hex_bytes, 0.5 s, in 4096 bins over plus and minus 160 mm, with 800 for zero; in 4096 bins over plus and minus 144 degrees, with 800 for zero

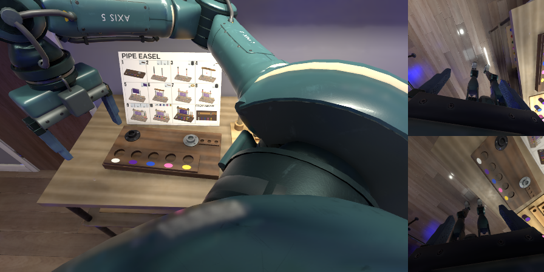R -220 265 242, 0 100 0, 56 0 83, 100. L -388 248 -33, 0 100 0, 56 0 83, 110. Base. Head -56 48. Camera 584, 0 74 67, 100 0 0

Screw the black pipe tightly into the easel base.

5F8DC585A7FE7FE800A23800800800800800800000800800800800800
